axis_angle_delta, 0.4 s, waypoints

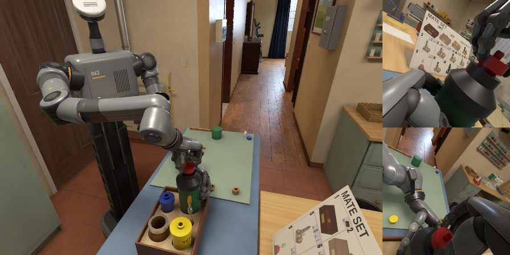R 683 -26 238, 0 3 -100, 2 100 3, 34, tips 17 21 123, 26 71 125, 6 71 124, -14 43 57. L 681 -17 117, 31 -89 -34, -94 -33 1, 74, tips 16 -3 126, 28 -95 127, 6 -92 125, -13 -40 63. Base. Camera 1106 -380 663, -66 59 -46, 68 73 -4

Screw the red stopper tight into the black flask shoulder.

right position: -0.1 -0.1 0.0; rotation: -0.05 0.02 -1.00 35.3; gripper: 1.9; thumb: 0.3 1.7 -0.4; index: -0.1 -0.9 -0.2; middle: 0.0 -0.8 -0.2; ring: 0.0 0.1 0.0
left position: 0.2 -0.1 -0.1; rotation: 0.00 0.02 1.00 0.5; gripper: 5.9; thumb: 0.1 -1.3 0.1; index: 0.0 0.5 0.0; middle: 0.0 0.2 0.0; ring: 0.0 0.0 -0.4
base: 0.0 0.0 0.0
